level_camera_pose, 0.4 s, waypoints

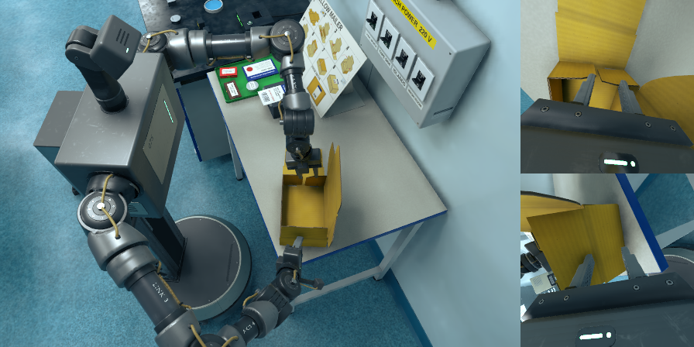R 58 1164 426, 26 59 76, -4 80 -60, 50. L 101 1161 688, 20 98 -2, 98 -20 -7, 43. Base. Camera 2121, -5 86 51, 100 5 0
R514791357526559576496580440050 L525790422520598498598480493043 B500500500

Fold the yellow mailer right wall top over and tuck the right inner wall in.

R517790365525564573495576435050 L526794423518598499598482493045 B500500499
